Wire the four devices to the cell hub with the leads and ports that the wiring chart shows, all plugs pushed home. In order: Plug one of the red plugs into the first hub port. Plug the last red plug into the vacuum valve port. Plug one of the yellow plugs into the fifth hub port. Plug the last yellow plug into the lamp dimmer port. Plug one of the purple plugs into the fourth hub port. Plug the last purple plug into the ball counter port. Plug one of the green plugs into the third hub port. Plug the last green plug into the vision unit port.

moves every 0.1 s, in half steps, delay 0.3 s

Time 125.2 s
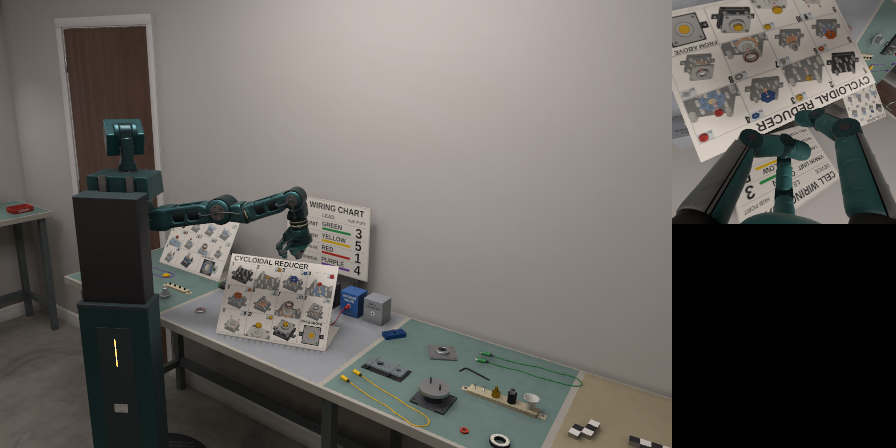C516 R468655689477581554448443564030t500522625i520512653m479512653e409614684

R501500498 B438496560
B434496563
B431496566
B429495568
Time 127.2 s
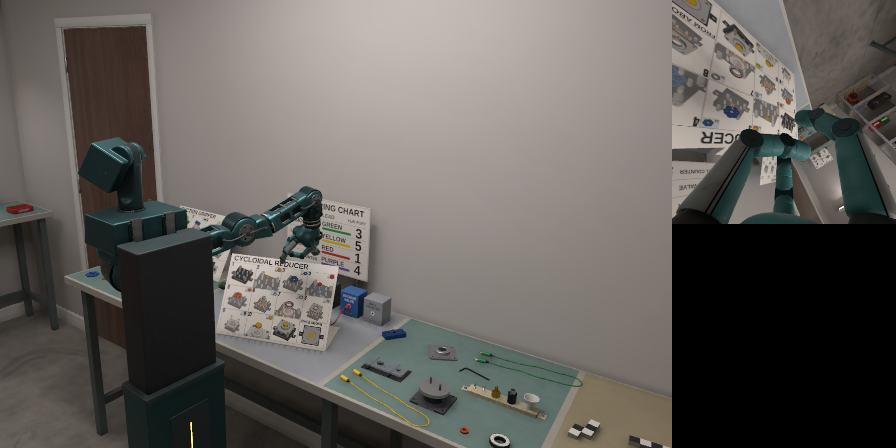C516 R465655682443581514418443496030t500522625i520512653m479512653e435615632

B480499515
R500500500 B487499509
R500500500 B493499505
B498499498
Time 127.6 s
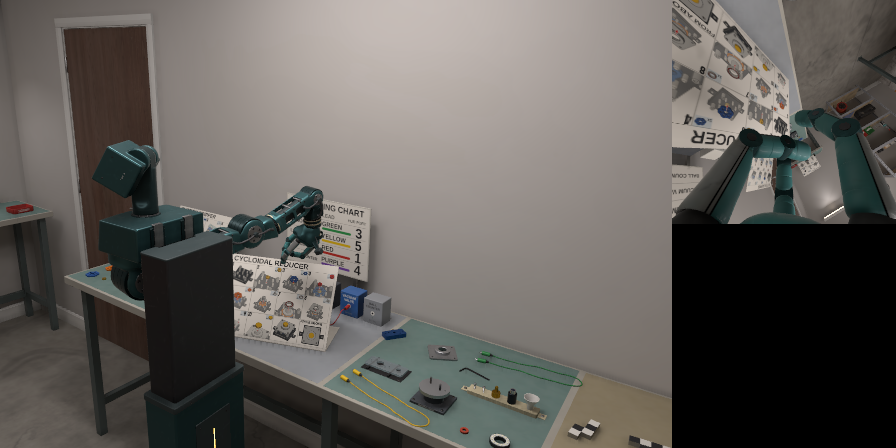C516 R465655681442581508419443489030t500522625i520512653m479512653e440615629

R497500501 B501499487
B501499475
Re501484498 B500499463
R505500498 B500499451
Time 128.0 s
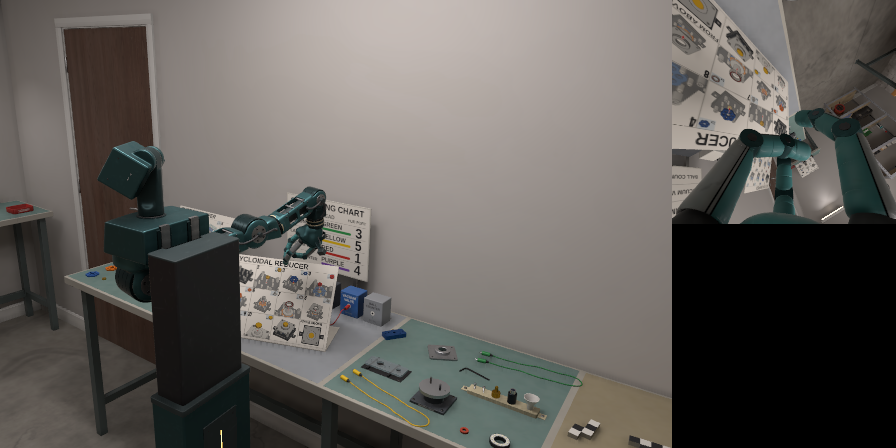C516 R467655679442581508419443489030t500522625i520512653m479512653e442614627

B500499440
R503500497500502500500 B500499432
B499499426
B499499422
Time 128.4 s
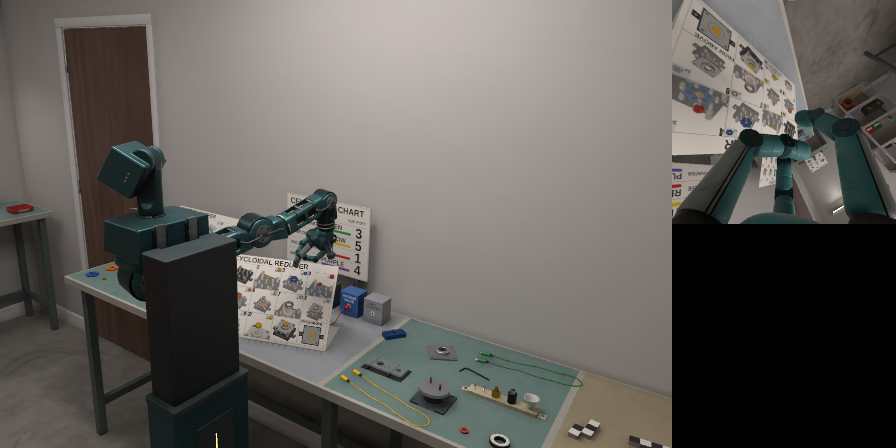C516 R482655670443581515418443499030t500522625i520512653m479512653e451612620

B499499421
B500499422
B499499426
B499499432
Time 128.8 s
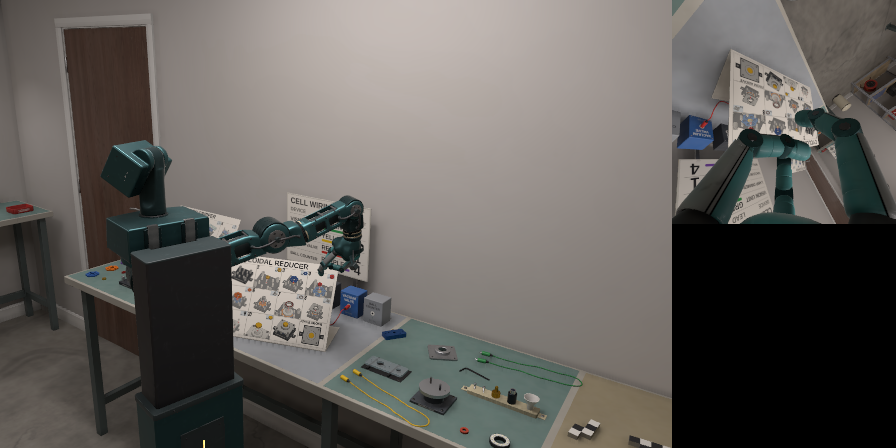C516 R505655649448581527420443517030t500522625i520512653m479512653e464612607

B499499439
B499499448
B499499459
B499499471
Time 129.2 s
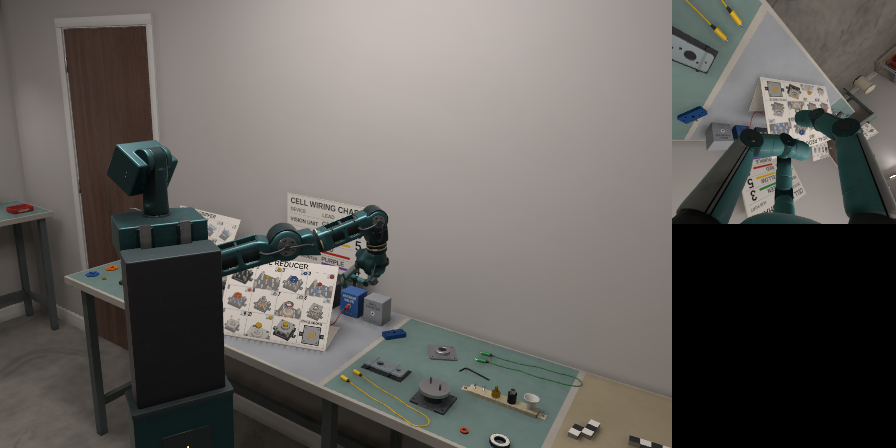C516 R523655622456581539426443535030t500522625i520512653m479512653e472612593

R497500503 B499499485
R496500505500498500500
hold
hold
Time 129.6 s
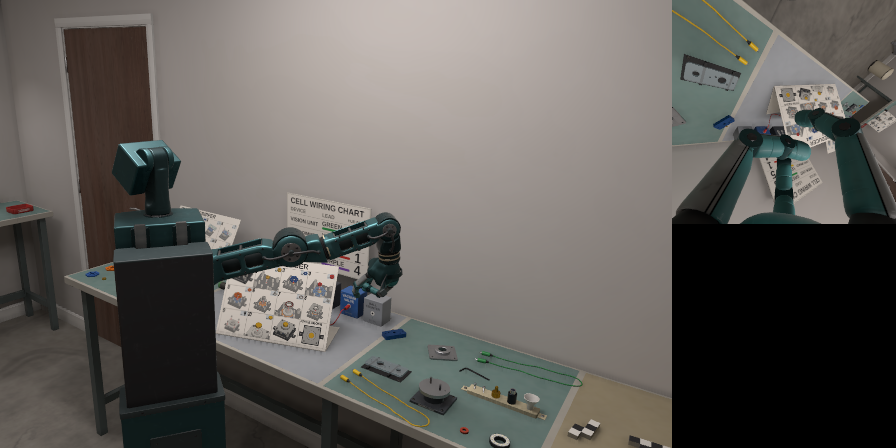C516 R529655611460581543429443542030t500522625i520512653m479512653e475612586

hold
hold
R500502500 B500500500
R501512503500502500500
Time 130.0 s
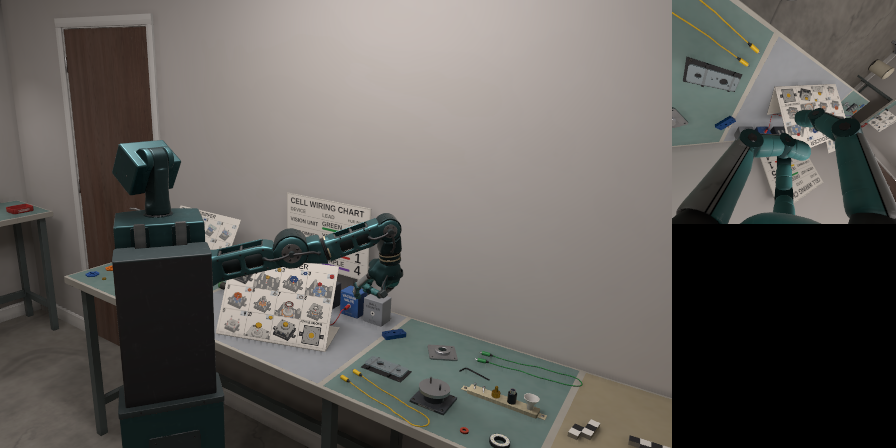C516 R528655611459581542429443541030t500522625i520512653m479512653e475612586

R503532508499504502500
R504556512499506504500e504550506
R502578516496508505500
R502596518496512505500
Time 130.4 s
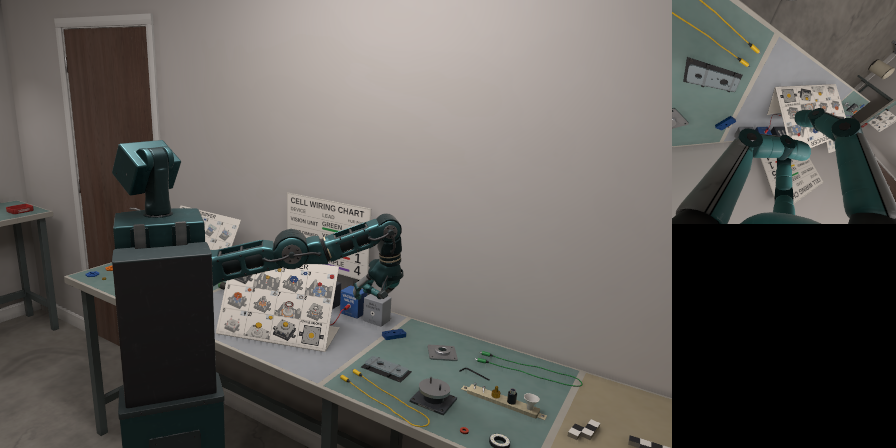C516 R529657611459581543430443542030t500522625i520512653m479512653e476615586

R497608520496514505500
R488618519496514505500
R480622518496514505500
R473620515496514505500
